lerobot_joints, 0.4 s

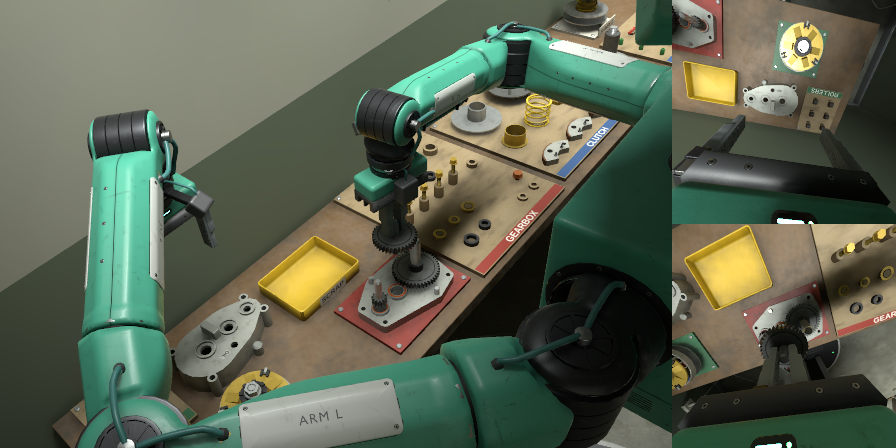R joints 84 14 -78 109 -92 102 -73, 457 37 173, 0 0 -100, -21 -98 0, 14. L joints 95 55 -77 96 -86 106 -139, 598 349 262, 1 -1 -100, 0 100 -1, 110. Torso joints 612. Base. Camera -32 628 880, 54 -51 -67, -75 -66 -10
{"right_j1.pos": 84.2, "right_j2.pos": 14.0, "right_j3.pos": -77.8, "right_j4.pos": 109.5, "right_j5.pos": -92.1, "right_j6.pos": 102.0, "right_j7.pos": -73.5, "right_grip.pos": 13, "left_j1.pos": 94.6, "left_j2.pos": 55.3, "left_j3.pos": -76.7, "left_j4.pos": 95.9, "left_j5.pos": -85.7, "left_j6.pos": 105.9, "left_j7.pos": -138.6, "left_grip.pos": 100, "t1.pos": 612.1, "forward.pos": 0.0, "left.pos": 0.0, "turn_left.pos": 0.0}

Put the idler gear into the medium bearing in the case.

{"right_j1.pos": 78.4, "right_j2.pos": 13.7, "right_j3.pos": -83.8, "right_j4.pos": 109.4, "right_j5.pos": -99.8, "right_j6.pos": 96.8, "right_j7.pos": -73.6, "right_grip.pos": 0, "left_j1.pos": 94.6, "left_j2.pos": 55.4, "left_j3.pos": -76.7, "left_j4.pos": 96.0, "left_j5.pos": -85.7, "left_j6.pos": 105.9, "left_j7.pos": -138.5, "left_grip.pos": 100, "t1.pos": 612.3, "forward.pos": 0.1, "left.pos": 0.1, "turn_left.pos": 0.0}
